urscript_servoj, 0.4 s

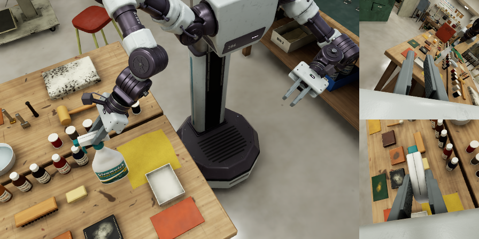R joints -4 140 -19 123 -70 -7 36, 291 -647 296, -3 -71 -70, -100 4 0, 23. L joints 42 29 -32 132 -48 -16 -83, 457 -71 289, 31 -95 -9, -88 -32 34, 20. Torso joints 701. Camera 834 -593 1007, -54 23 -81, 46 89 -6
servoj([-0.0704, 2.4492, -0.3360, 2.1438, -1.2231, -0.1170, 0.6210]) # right
rq_move(197) # right
servoj([0.7321, 0.5140, -0.5636, 2.2985, -0.8400, -0.2726, -1.4499]) # left
rq_move(207) # left
set_torso([0.701])

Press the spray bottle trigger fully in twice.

servoj([0.1376, 2.3816, -0.3504, 2.2649, -1.1946, -0.2346, 0.3574]) # right
rq_move(252) # right
servoj([0.7464, 0.3987, -0.6440, 2.2553, -0.8447, -0.3613, -1.5492]) # left
rq_move(255) # left
set_torso([0.702])
